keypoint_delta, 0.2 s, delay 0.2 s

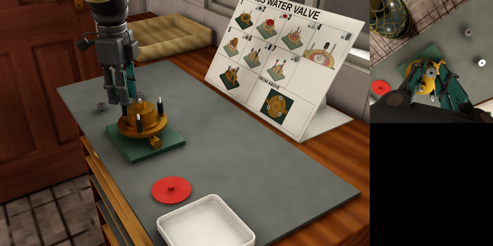R -167 403 779, 0 100 1, 32 0 95, 29. Camera 1405, -2 53 85, 100 5 0

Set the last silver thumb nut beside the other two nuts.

R499500500470500529531500471
